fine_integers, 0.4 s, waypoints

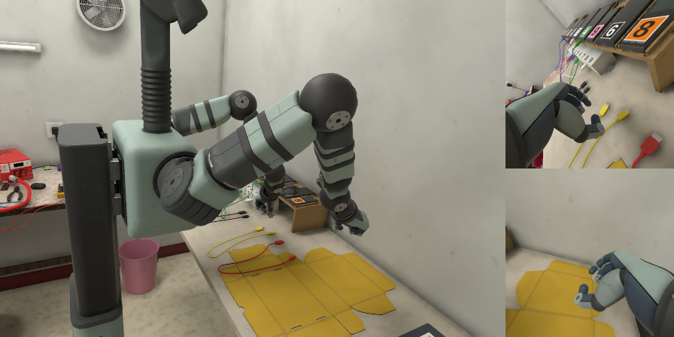R 522 -195 201, 17 47 -87, 94 -34 0, 14, tips 14 21 91, 14 58 92, 5 36 63, -8 34 55. L 476 146 85, 12 -1 -99, -10 -100 0, 11, tips 15 -23 90, 15 -56 92, 5 -37 62, -8 -33 56. Base. Camera -116 -769 647, 46 82 -33, 88 -47 8
52159,-19453,20067,-22718,-15924,-6070,1381,1414,2082,9058,1428,5808,9179,541,3637,6251,-812,3400,5548,47607,14618,8521,31279,-1562,1852,1135,1481,-2256,9001,1460,-5603,9153,529,-3700,6186,-804,-3339,5579,0,0,0

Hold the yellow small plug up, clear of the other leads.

52124,-19458,20078,-22720,-15931,-6068,1345,1421,2061,9059,1430,5814,9175,541,3638,6262,-808,3400,5469,47650,14513,1907,31313,-1073,1937,1152,1483,-2236,9004,1460,-5608,9148,527,-3717,6150,-806,-3339,5589,-3,-1,0
